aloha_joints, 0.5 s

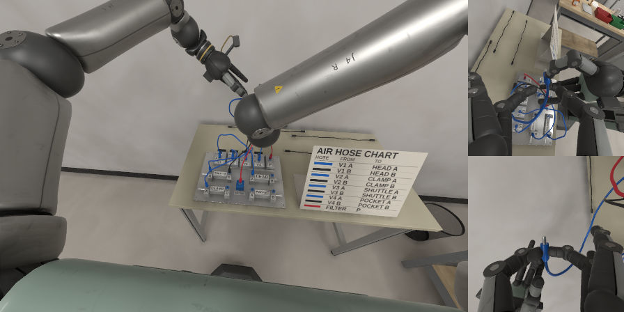R joints 131 3 -123 119 -73 -48 41, 635 -13 1264, 96 7 -26, -27 24 -93, 6, tips 0 -14 129, 23 78 145, 0 10 131, -23 79 145. L joints 109 26 -94 63 -67 53 157, 638 26 1294, -11 -74 -66, -97 -8 25, 30, tips 0 25 145, 23 -101 131, 0 -22 146, -23 -103 129. Torso joints 832. Base. Head 6 49. Camera 135 9 1554, 65 7 -76, 10 -99 0
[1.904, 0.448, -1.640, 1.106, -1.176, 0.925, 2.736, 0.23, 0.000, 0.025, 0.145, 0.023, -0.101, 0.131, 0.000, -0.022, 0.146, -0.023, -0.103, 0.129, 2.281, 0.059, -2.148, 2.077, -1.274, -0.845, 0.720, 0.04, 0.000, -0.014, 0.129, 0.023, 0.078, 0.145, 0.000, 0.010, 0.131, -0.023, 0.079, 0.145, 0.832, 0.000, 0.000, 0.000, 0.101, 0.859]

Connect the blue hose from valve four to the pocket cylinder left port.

[1.875, 0.439, -1.614, 1.121, -1.160, 0.889, 2.757, 0.24, 0.000, 0.026, 0.144, 0.023, -0.103, 0.128, 0.000, -0.023, 0.146, -0.023, -0.104, 0.129, 2.281, 0.059, -2.147, 2.077, -1.273, -0.846, 0.720, 0.00, 0.000, 0.002, 0.118, 0.023, 0.078, 0.145, 0.000, -0.016, 0.112, -0.023, 0.079, 0.145, 0.832, 0.000, 0.000, 0.000, 0.102, 0.856]
